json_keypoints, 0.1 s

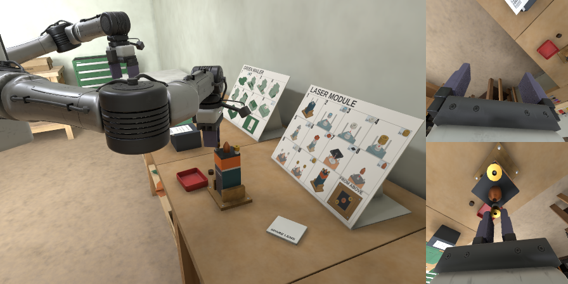R 418 -490 180, 0 0 -100, -90 -43 0, 17. L 441 -80 330, 0 0 -100, 0 -100 0, 94. Base. Camera -128 -963 495, 69 60 -40, 63 -77 -6
{"right": {"points": [418.0, -489.2, 300.2, 435.0, -481.6, 180.2, 401.7, -497.4, 180.1]}, "left": {"points": [441.3, -80.4, 450.3, 441.4, -137.4, 330.3, 441.3, -23.4, 330.3]}, "base": [0.0, 0.0, 0.000]}

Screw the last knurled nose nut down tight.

{"right": {"points": [426.1, -488.0, 300.2, 441.2, -489.7, 180.2, 411.3, -487.1, 180.2]}, "left": {"points": [441.2, -80.4, 450.4, 441.3, -137.4, 330.4, 441.2, -23.4, 330.4]}}
